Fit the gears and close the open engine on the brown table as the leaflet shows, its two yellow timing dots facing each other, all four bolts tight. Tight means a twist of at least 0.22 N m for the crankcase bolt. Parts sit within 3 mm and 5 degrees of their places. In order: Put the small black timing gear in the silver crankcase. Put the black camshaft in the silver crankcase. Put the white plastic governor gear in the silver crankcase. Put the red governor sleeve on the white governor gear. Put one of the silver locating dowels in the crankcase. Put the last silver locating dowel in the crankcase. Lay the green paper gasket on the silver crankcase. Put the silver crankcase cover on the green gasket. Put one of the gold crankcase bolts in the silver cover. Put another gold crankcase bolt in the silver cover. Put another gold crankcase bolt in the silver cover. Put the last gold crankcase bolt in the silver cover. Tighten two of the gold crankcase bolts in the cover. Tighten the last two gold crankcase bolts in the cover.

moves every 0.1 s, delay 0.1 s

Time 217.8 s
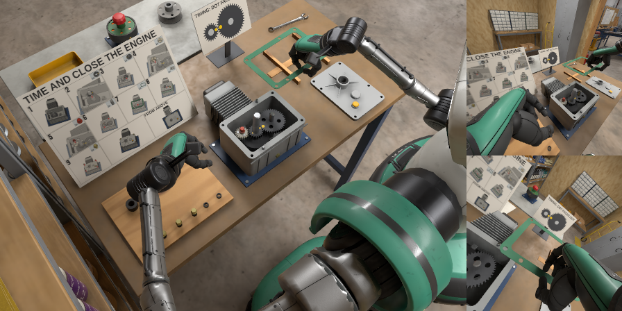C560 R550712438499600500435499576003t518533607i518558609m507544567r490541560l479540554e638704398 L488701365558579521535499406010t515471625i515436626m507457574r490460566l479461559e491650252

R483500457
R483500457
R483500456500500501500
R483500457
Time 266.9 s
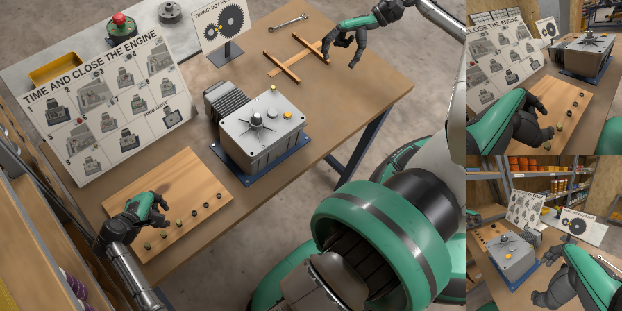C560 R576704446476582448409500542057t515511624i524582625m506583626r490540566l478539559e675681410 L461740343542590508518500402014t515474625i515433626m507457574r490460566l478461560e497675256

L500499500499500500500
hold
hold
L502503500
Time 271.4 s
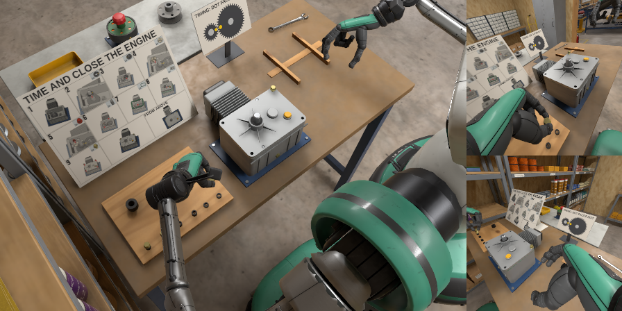C560 R576704446476582448409500542057t515511624i524582625m506583626r490540566l478539559e675681410 L494722366541591508517501401002t515466624i516443626m507456566r490458559l478459553e495671256

L539478531t502489497i502510497m500500497r500499498l500499498
L541485532t501491497i501509497m500500498r500499498
L543492533501499500500t501494498i500506498
L544497534t501495499i501505499m500500501r500501501l501501501
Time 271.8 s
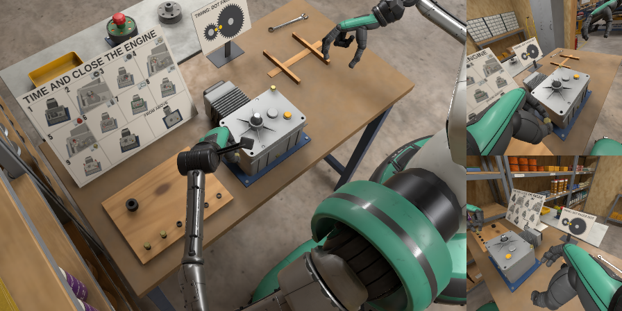C560 R576704446476582448409500542057t515511624i524582625m506583626r490540566l478539559e675681410 L510716379541591508517501401002t515467624i516443626m507456564r490457557l478458551e495680267

L544499534m500500502r500501502l501501502
L543499534t501493498i501506498
L542499533501500500500t501494499
L542499533t501493498
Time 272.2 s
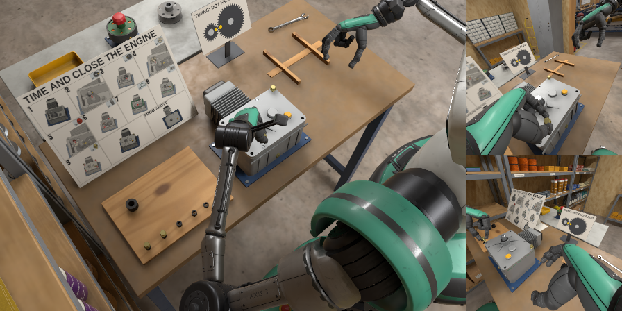C560 R576704446476582448409500542057t515511624i524582625m506583626r490540566l478539559e675681410 L525715392541591508517501402002t516466624i516442626m507456565r490458559l479459553e498688279

L542499534t501492498i501508498
L542500534t501491497i501508497m500500499r499500499l500500499
L540501533t501490497i501510497m500500498r499499498
L535504529t501489497l500499498
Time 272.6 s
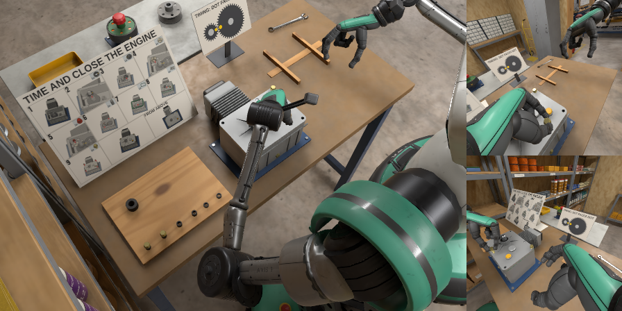C560 R576704446476582448409500542057t515511624i524582625m506583626r490540566l478539559e675681410 L544716407541591509517501402002t516466624i516443626m507455565r490458558l478459553e506696300

L527508523
L517511514i502510496m500500499r500500499
L508511506501499500500i502511496
L503508501t501492498i501509497
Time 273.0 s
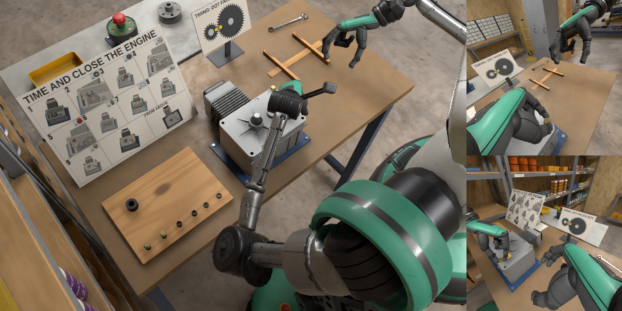C560 R576704446476582448409500542057t515511624i524582625m506583626r490540566l478539559e675681410 L551719414541591509517501402002t515466624i516443626m507455564r490457556l478458551e510698307

Lt501495498i501506498
Li501505499m500500502r500500502l501501501
Lm499500503r500501502l501501502
Lt501495499r500501503l501501503
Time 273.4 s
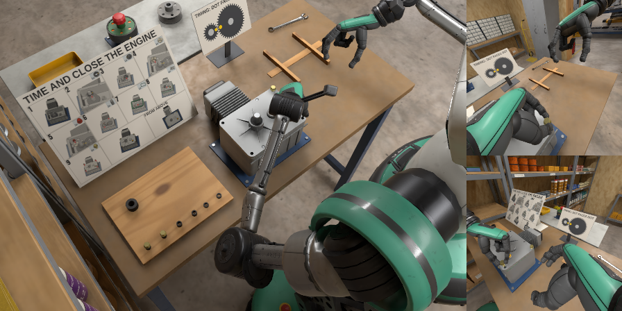C560 R576704446476582448409500542057t515511624i524582625m506583626r490540566l478539559e675681410 L552721414541591510518502402003t516466624i516442626m507456564r490458557l479459552e511699307

L499500500m500501502
L498502500500500498500
L498503500499500496500
L498505500499500495500
